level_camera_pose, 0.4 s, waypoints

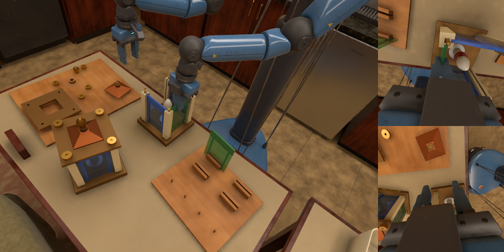R -154 545 755, 0 100 0, 66 0 75, 45. L 44 604 581, -6 100 -7, -74 0 67, 3. Base. Camera 765, 10 77 63, 99 -13 0
R461636439500600500566500575045 L511651395494600493426500567003 B500500500

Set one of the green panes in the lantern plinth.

R461636439500600501566499575045 L511652395494600493426500567000
